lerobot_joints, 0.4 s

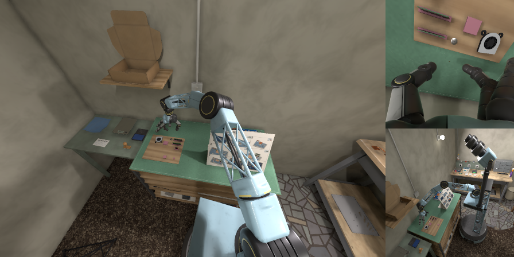R joints -27 67 33 62 -34 60 -47, 691 592 908, -1 1 -100, -30 95 1, 61, tips 0 -44 176, 30 125 157, 0 41 178, -30 125 156. Torso joints 591. Base. Head 15 48. Camera 16 224 1741, 65 17 -74, 26 -97 0
{"j1.pos": -27.4, "j2.pos": 67.5, "j3.pos": 32.6, "j4.pos": 61.9, "j5.pos": -34.2, "j6.pos": 59.6, "j7.pos": -47.4, "grip.pos": 40, "thumb_x.pos": 0.0, "thumb_y.pos": -43.6, "thumb_z.pos": 175.9, "index_x.pos": 30.3, "index_y.pos": 124.7, "index_z.pos": 156.8, "middle_x.pos": 0.0, "middle_y.pos": 40.8, "middle_z.pos": 178.0, "ring_x.pos": -30.3, "ring_y.pos": 125.0, "ring_z.pos": 156.4, "t1.pos": 591.1, "forward.pos": 0.0, "left.pos": 0.0, "turn_left.pos": 0.0, "pan.pos": 14.9, "tilt.pos": 47.9}

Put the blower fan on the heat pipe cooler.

{"j1.pos": -35.6, "j2.pos": 70.6, "j3.pos": 31.2, "j4.pos": 55.8, "j5.pos": -33.1, "j6.pos": 61.0, "j7.pos": -40.3, "grip.pos": 40, "thumb_x.pos": 0.0, "thumb_y.pos": -43.6, "thumb_z.pos": 175.9, "index_x.pos": 30.3, "index_y.pos": 125.1, "index_z.pos": 156.4, "middle_x.pos": 0.0, "middle_y.pos": 40.7, "middle_z.pos": 178.1, "ring_x.pos": -30.3, "ring_y.pos": 125.4, "ring_z.pos": 157.0, "t1.pos": 591.2, "forward.pos": 0.0, "left.pos": 0.0, "turn_left.pos": 0.0, "pan.pos": 14.9, "tilt.pos": 47.9}
